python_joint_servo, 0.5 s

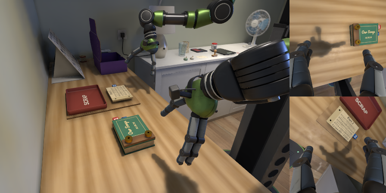R joints 17 5 85 24 -106 11, 529 -271 145, 46 13 -88, 78 -54 32, 126, tips 0 -75 146, 12 74 147, -12 74 147. L joints 18 5 80 54 -86 60, 555 242 144, 37 -16 -91, -1 -99 17, 126, tips 0 75 145, 12 -74 147, -12 -74 147. Torso joints 831. Base. Camera 710 546 423, -22 -85 -47, -97 24 2
right.servo_j([0.289, 0.095, 1.476, 0.418, -1.844, 0.189])
right.gripper.move(0.126)
right.move_thumb(0.000, -0.075, 0.146)
right.move_index(0.012, 0.074, 0.147)
right.move_middle(-0.012, 0.074, 0.147)
left.servo_j([0.315, 0.090, 1.401, 0.943, -1.494, 1.051])
left.gripper.move(0.126)
left.move_thumb(0.000, 0.075, 0.145)
left.move_index(0.012, -0.074, 0.147)
left.move_middle(-0.012, -0.074, 0.147)
torso.move(0.831)
base.move(0.000, 0.000, 0.000)

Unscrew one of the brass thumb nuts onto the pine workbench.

right.servo_j([0.291, 0.085, 1.494, 0.418, -1.848, 0.189])
left.servo_j([0.318, 0.080, 1.418, 0.944, -1.499, 1.052])
base.move(0.098, -0.036, -0.068)
